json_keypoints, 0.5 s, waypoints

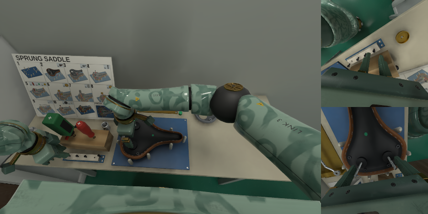R 351 133 84, -1 -1 -100, -100 -1 1, 110. L 257 396 59, 10 -10 -99, 70 71 0, 24. Base. Camera 123 5 615, 56 4 -83, 6 -100 0
{"right": {"points": [351.2, 134.3, 203.9, 415.6, 133.8, 83.6, 285.6, 132.5, 84.3]}, "left": {"points": [244.6, 408.7, 178.0, 272.5, 412.0, 59.3, 241.5, 380.6, 59.3]}, "base": [0.0, 0.0, 0.000]}

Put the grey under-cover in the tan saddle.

{"right": {"points": [376.6, 87.0, 250.8, 417.0, 87.1, 130.7, 335.7, 84.8, 130.9]}, "left": {"points": [244.6, 408.6, 178.2, 272.4, 411.9, 59.4, 241.5, 380.4, 59.5]}, "base": [0.3, 0.2, 0.000]}
